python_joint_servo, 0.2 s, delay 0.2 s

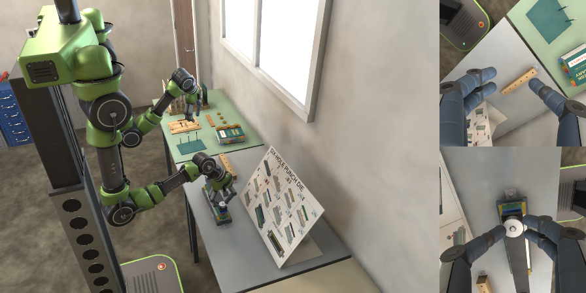R joints -15 -12 114 -12 -64 -161, 443 -145 934, 0 0 -100, -100 4 0, 23, tips 0 -17 141, 12 22 146, -12 23 146. L joints 1 2 134 -27 -103 -151, 445 278 1123, -1 0 -100, 72 70 0, 44, tips 0 31 145, 12 -30 147, -12 -30 146. Torso joints 758. Base. Camera 131 -1116 1935, 25 78 -57, 95 -32 -2
right.servo_j([-0.264, -0.208, 1.983, -0.218, -1.113, -2.808])
right.gripper.move(0.023)
right.move_thumb(0.000, -0.017, 0.141)
right.move_index(0.012, 0.022, 0.146)
right.move_middle(-0.012, 0.023, 0.146)
left.servo_j([0.023, 0.030, 2.343, -0.467, -1.799, -2.638])
left.gripper.move(0.044)
left.move_thumb(0.000, 0.031, 0.145)
left.move_index(0.012, -0.030, 0.147)
left.move_middle(-0.012, -0.030, 0.146)
torso.move(0.758)
base.move(0.000, 0.000, 0.000)

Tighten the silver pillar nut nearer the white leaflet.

right.servo_j([-0.239, -0.217, 1.983, -0.132, -1.079, -2.935])
right.gripper.move(0.041)
right.move_thumb(0.000, -0.030, 0.146)
right.move_index(0.012, 0.027, 0.146)
right.move_middle(-0.012, 0.027, 0.146)
left.servo_j([0.023, 0.029, 2.346, -0.467, -1.801, -2.639])
left.move_thumb(0.000, 0.032, 0.145)
left.move_middle(-0.012, -0.029, 0.146)
